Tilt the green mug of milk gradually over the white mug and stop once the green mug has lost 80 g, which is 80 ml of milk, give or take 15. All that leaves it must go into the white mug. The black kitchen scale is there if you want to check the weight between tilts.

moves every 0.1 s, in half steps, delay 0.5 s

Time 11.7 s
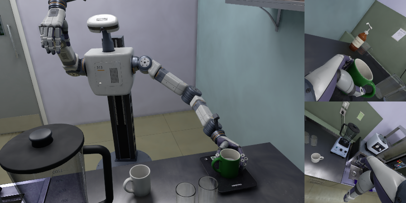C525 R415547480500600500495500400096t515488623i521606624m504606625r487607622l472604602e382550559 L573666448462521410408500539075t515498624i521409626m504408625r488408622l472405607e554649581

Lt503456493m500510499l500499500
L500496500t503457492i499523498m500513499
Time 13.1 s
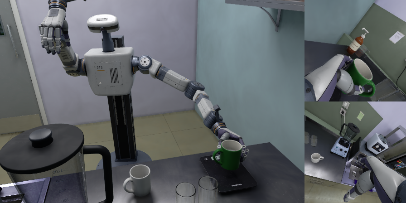C525 R416547480500600500495500400096t515488623i521606624m504606625r487607622l472604602e382550559 L573653448462521410408500539070t515496625i520410625m503410625r487410622l473414609e559641583

hold
hold
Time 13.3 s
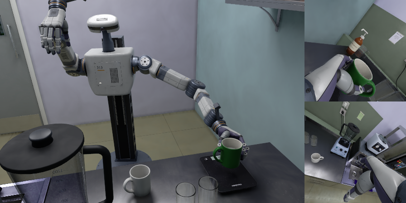C525 R416547480500600500495500400096t515488623i521606624m504606625r487607622l472604602e382550559 L573652448462521410408500539070t515496625i520410625m503410625r487410622l472414609e559639583

L500496502
L498494502
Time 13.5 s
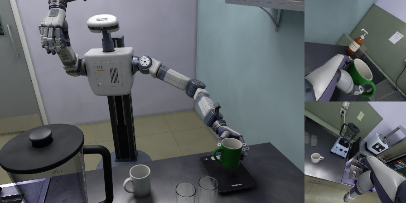C525 R416547480500600500495500400096t515488623i521606624m504606625r487607622l472604602e382550559 L573652448462521410408500539070t515496625i520410625m503410625r487410622l472414609e559639583

hold
hold
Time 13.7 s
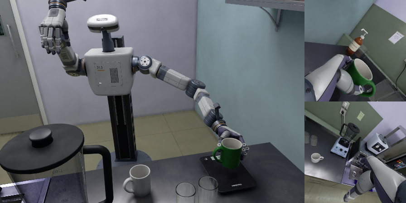C525 R416547480500600500495500400096t515488623i521606624m504606625r487607622l472604602e382550559 L573652448462521410408500539070t515496625i520410625m503410625r487410622l472414609e559639583

L500498502
hold
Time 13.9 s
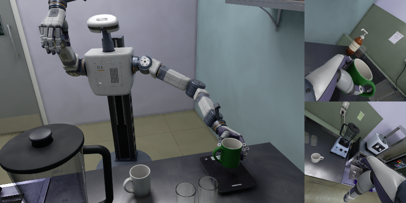C525 R416547480500600500495500400096t515488623i521606624m504606625r487607622l472604602e382550559 L573652448462521410408500539070t515496625i520410625m503410625r487410622l472414609e559639583

L500496502
L494490500
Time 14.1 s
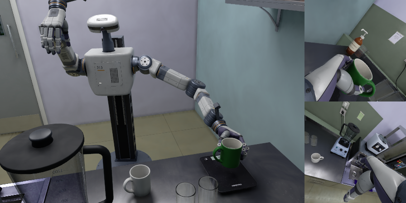C525 R416547480500600500495500400096t515488623i521606624m504606625r487607622l472604602e382550559 L573652448462521410408500539070t515496625i520410625m503410625r487410622l472414609e559639583

L488484501504502500500
L474474499508504502500
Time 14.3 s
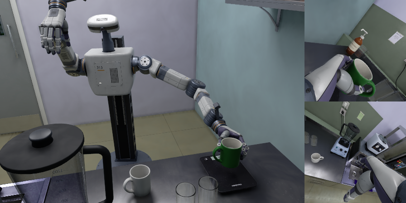C525 R416547480500600500495500400096t515488623i521606624m504606625r487607622l472604602e382550559 L573652448462521410408500539070t515496625i520410625m503410625r487410622l472414609e559639583

L460464500512506503500
L440460499516506503500
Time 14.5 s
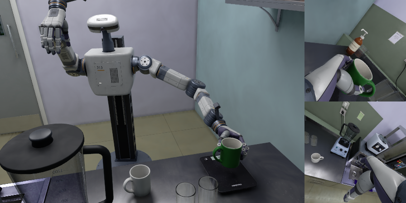C525 R416547480500600500495500400096t515488623i521606624m504606625r487607622l472604602e382550559 L573652448462521410408500539070t515496625i520410625m503410625r487410622l472414609e559639583

L426460500520508503500
L414464498520508503500
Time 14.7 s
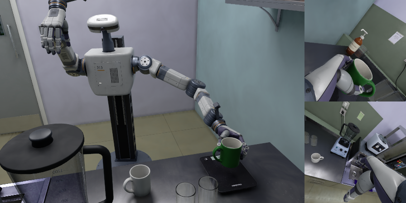C525 R416547480500600500495500400096t515488623i521606624m504606625r487607622l472604602e382550559 L572651448462522410408500539070t515496625i520410625m503410625r487410622l472414609e560638583

L410466498520508503500e499470480
L406474497518508501500
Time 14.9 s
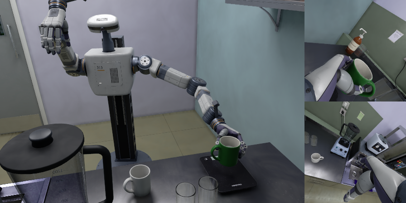C525 R416547480500600500495500400096t515488623i521606624m504606625r487607622l472604602e382550559 L569648448460525412409497541070t515495625i520410625m503410625r487410622l472414609e562634583

L406476497518508501500
L404482497518508503500
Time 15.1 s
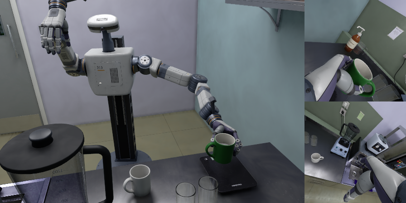C525 R416547480500600500495500400096t515488623i521606624m504606625r487607622l472604602e382550559 L562645448458530414410493542070t515495625i520410625m503410625r487410622l472414609e563629582

L406482497516508503500
L404486497516508503500
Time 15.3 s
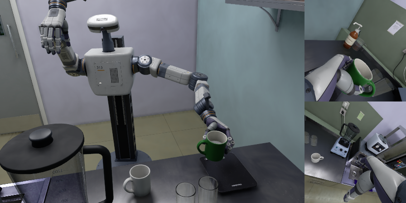C525 R415547480500600500495500400096t515488623i521606624m504606625r487607622l472604602e382550559 L553642448455535418411489544070t515495625i520410625m503410625r487410622l472414609e562627580

L406488497516506501500e474498457
L402492497516506503500e470498453
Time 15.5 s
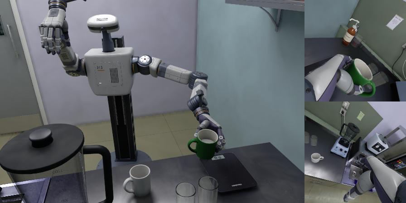C525 R416547480500600500495500400096t515488623i521606624m504606625r487607622l472604602e382550559 L544640448453540421412486545070t515495625i520410625m503410625r487410622l472414609e561626577

L404492497516506503500e468496454
L404496497516508503500e464498452
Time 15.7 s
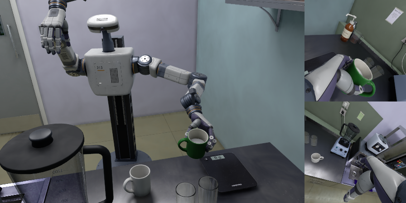C525 R416547480500600500495500400096t515488623i521606624m504606625r487607622l472604602e382550559 L534639447451544425413483547070t515495625i520410625m503410625r487410622l472414609e559626574

L406498495516508501500e459498450
L408502497518508501500e455500450
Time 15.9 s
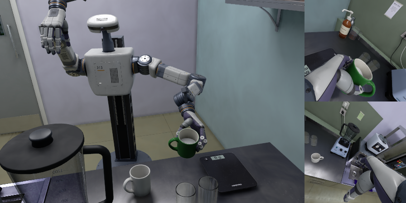C525 R416547480500600500495500400096t515488623i521606624m504606625r487607622l472604602e382550559 L525638447449548429414479547070t515495625i520410625m503410625r487410622l472414609e557626570

L408504497518508503500e454500452
L418506496518506503500e456498458
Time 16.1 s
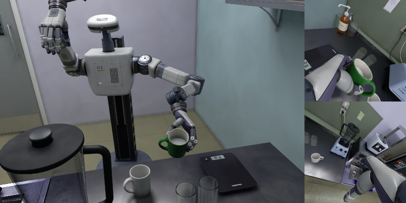C525 R415547480500600500495500400096t515488623i521606624m504606625r487607622l472604602e382550559 L515638447447551432416476548070t515495625i520410625m503410625r487410622l472414609e554626565

L428506498516506503500e458494460
L442506499514506501500e464494468
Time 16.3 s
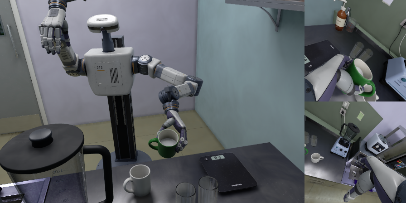C525 R415547480500600500495500400096t515488623i521606624m504606625r487607622l472604602e382550559 L506638446445554436417473549070t515495625i520410625m503410625r487410622l472414609e550626560

L458506498512506501500e471496475
L472506499510504502500e479496483
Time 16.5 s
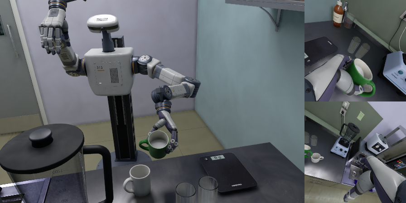C525 R416547480500600500495500400096t515488623i521606624m504606625r487607622l472604602e382550559 L497639446443558442418469549070t515495625i520410625m503410625r487410622l472414609e545626555

L482502499506502502500
hold
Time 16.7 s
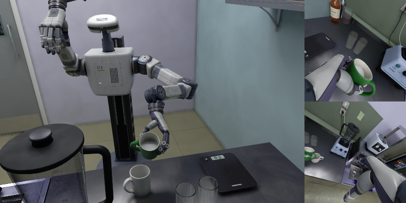C525 R415547480500600500495500400096t515488623i521606624m504606625r487607622l472604602e382550559 L489640446441560446420465549070t515495625i520410625m503410625r487410622l472414609e541625551

Lt502458492i501524499m502513499r500506500l501500500
hold
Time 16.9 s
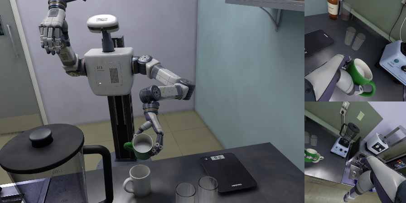C525 R415547480500600500495500400096t515488623i521606624m504606625r487607622l472604602e382550559 L485641446440562450421463549070t515495625i520410625m503410625r487409622l472414609e538625549

L500496502
hold
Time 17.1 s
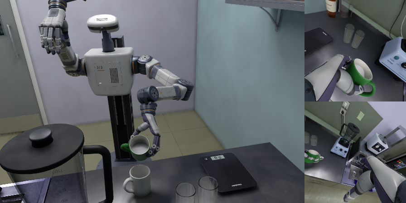C525 R415547480500600500495500400096t515488623i521606624m504606625r487607622l472604602e382550559 L483641446439563452421461548070t515495625i520410625m503410625r487409622l472414609e536625548

Lm500514498l499502501
hold
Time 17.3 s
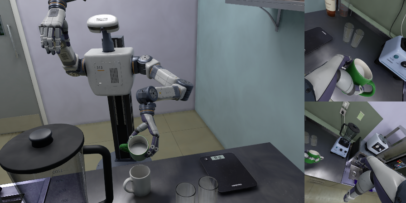C525 R415547480500600500495500400096t515488623i521606624m504606625r487607622l472604602e382550559 L482641446439563452422461548070t515495625i521410625m504410625r487409622l472414609e536625548

hold
hold
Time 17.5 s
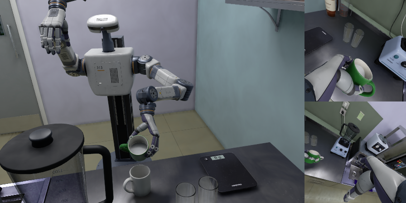C525 R415547480500600500495500400096t515488623i521606624m504606625r487607622l472604602e382550559 L482641446439563452422461548070t514495625i522410626m505410625r487409622l473413609e536625548

hold
hold
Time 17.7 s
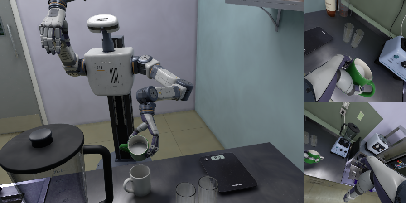C525 R415547480500600500495500400096t515488623i521606624m504606625r487607622l472604602e382550559 L482641446439563452422461548070t514495625i522410626m504410625r487409622l473413609e536625548

hold
hold
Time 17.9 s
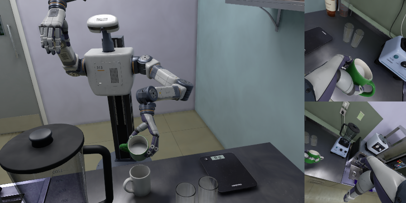C525 R415547480500600500495500400096t515488623i521606624m504606625r487607622l472604602e382550559 L482641446439563452422461548070t514495625i522410626m504410625r487409622l472414610e536625548

hold
L500500502506500500500
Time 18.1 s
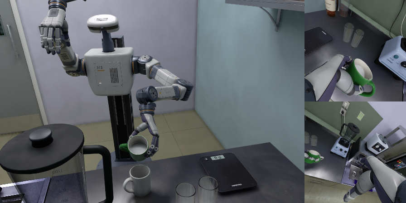C525 R415547480500600500495500400096t515488623i521606624m504606625r487607622l472604602e382550559 L482641446439563452422461548070t514495625i522410626m504410625r487409622l472414610e536625548

L500504502510500500500t504458492i499524498l500501500
L500508500514500501500
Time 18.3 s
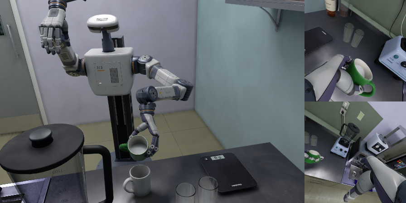C525 R415547480500600500495500400096t515488623i521606624m504606625r487607622l472604602e382550559 L482641446439563452422461548070t514495625i522410626m504410625r487409622l472414610e536625548

L500510500518500501500
L502512498520500501500
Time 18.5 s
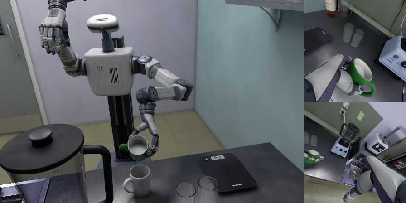C525 R415547480500600500495500400096t515488623i521606624m504606625r487607622l472604602e382550559 L482641446439563452422461548070t514495625i522410626m504410625r487409622l472414610e536625548

L500510500520500499500
L500510500520500499500
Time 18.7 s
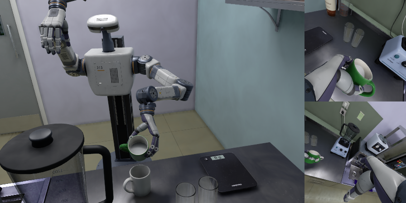C525 R415547480500600500495500400096t515488623i521606624m504606625r487607622l472604602e382550559 L482642446439565454421460547070t514495625i521410626m504410625r487409622l472414610e535624547

L500508500520500501500
L502506498520500501500
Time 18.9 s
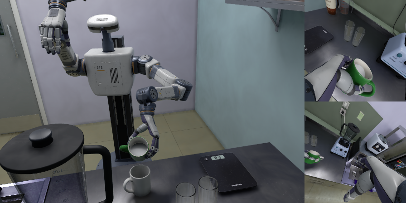C525 R415547480500600500495500400096t515488623i521606624m504606625r487607622l472604602e382550559 L482644446439567458422457545070t515495625i521410626m504410625r487409622l472414609e534624546

L500502496518500501500
L500500498518500501500
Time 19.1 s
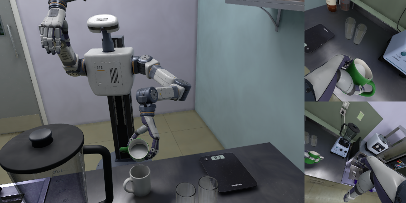C525 R415547480500600500495500400096t515488623i521606624m504606625r487607622l472604602e382550559 L482645446439570462422454542070t515495625i521410626m504410625r487409622l472414609e532623544

L500498498518500501500
L500496498516500499500
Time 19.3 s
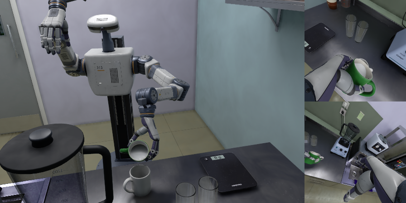C525 R415547480500600500495500400096t515488623i521606624m504606625r487607622l472604602e382550559 L482646446439572467422451538070t515495625i521410626m504410625r487409622l472414609e529622543

L500496500512500499500
L500498500510500500500
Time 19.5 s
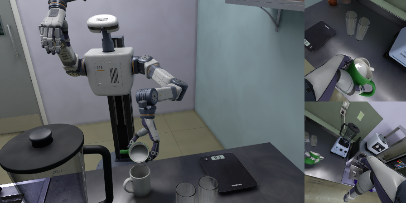C525 R415547480500600500495500400096t515488623i521606624m504606625r487607622l472604602e382550559 L482647445439574472422448535070t516495625i521410626m504410625r487409622l472414609e527621541

L502496500510500500500
L500498498508500500500
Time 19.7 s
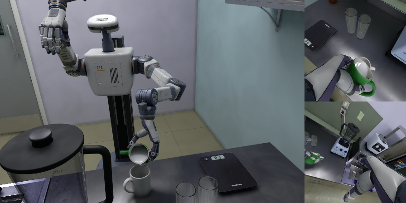C525 R415547480500600500495500400096t515488623i521606624m504606625r487607622l472604602e382550559 L482647445438575476422446532070t516495625i521410626m504410625r487409622l472414609e524619539

L500498498508500502500t501458492r501506500
L500496498508500502500
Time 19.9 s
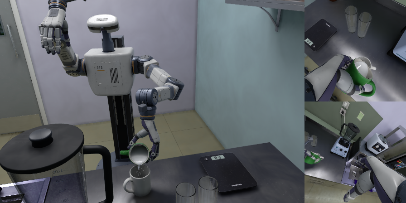C525 R415547480500600500495500400096t515488623i521606624m504606625r487607622l472604602e382550559 L482647445438576480422445530070t516495625i521410626m504410625r487409622l472414609e522618538

L500496500508500500500
L500496500508500500500
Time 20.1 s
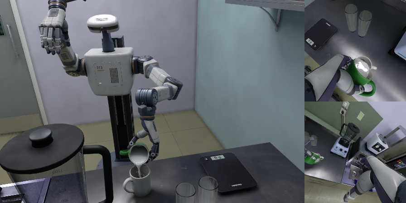C525 R415547480500600500495500400096t515488623i521606624m504606625r487607622l472604602e382550559 L482647445438577482422444528070t516495625i521410626m504410625r487409622l472414609e520617537

L502498500508500500500
L500496498508500502500
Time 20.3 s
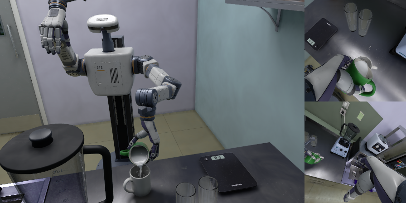C525 R415547480500600500495500400096t515488623i521606624m504606625r487607622l472604602e382550559 L482648445438577485422443526070t516495625i521410626m504410625r487409622l472414609e518616536

L500498498508500500500
L500496498508500500500
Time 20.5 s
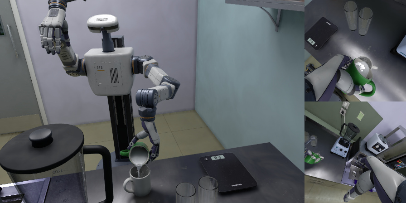C525 R415547480500600500495500400096t515488623i521606624m504606625r487607622l472604602e382550559 L482647445438577487422442525070t516495625i521410626m504410625r487409622l472414609e516615535

L500498500508500500500
L500498500508500500500
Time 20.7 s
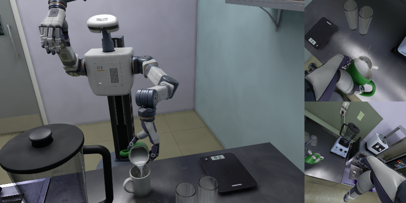C525 R415547480500600500495500400096t515488623i521606624m504606625r487607622l472604602e382550559 L482647445438578489422441523070t516495625i521410626m504410625r487409622l472414609e515614535

L500498498508500500500
L502496498508500500500
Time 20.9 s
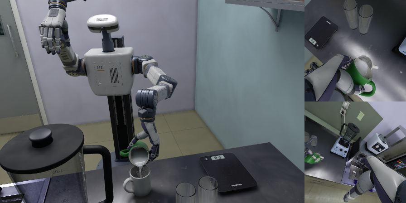C525 R415547480500600500495500400096t515488623i521606624m504606625r487607622l472604602e382550559 L482647445438578491423440522070t516495625i521410626m504410625r487409622l472414609e512613534

hold
L500496502494500500500
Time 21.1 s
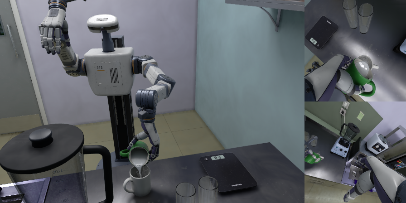C525 R415547480500600500495500400096t515488623i521606624m504606625r487607622l472604602e382550559 L482647444438578493423440520070t516495625i521410626m504410625r487409622l472414609e510612533

L500498506482500499500
L502498510474500499500
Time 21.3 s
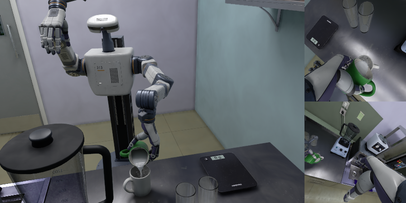C525 R415547480500600500495500400096t515488623i521606624m504606625r487607622l472604602e382550559 L482647444438578495423440518070t516495625i521410626m504410625r487409622l472414609e507610532

L503498512468500500500e584540532
L498494510466500500500e576532534
